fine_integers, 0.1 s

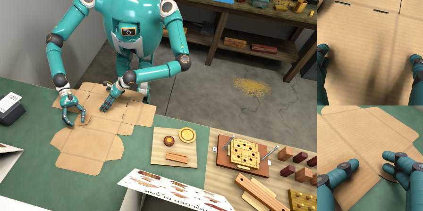R 694 -115 29, 68 57 -47, 72 -66 24, 38, tips 0 -27 145, 12 28 147, -12 28 147. L 509 -26 24, 8 -61 -79, -99 -16 2, 126, tips 0 75 145, 12 -74 147, -12 -77 146. Base. Camera 1192 344 962, -60 -6 -80, -18 98 7
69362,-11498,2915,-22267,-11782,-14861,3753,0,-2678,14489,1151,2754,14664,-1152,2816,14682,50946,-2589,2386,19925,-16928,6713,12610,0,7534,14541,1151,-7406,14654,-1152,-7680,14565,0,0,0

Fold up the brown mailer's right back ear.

69195,-11457,2504,-22338,-11747,-14753,4787,0,-3556,14693,1152,2877,14700,-1151,2931,14699,50322,-2560,786,19868,-16540,5846,11903,0,7512,14546,1151,-7407,14654,-1152,-4634,15263,-12,4,2
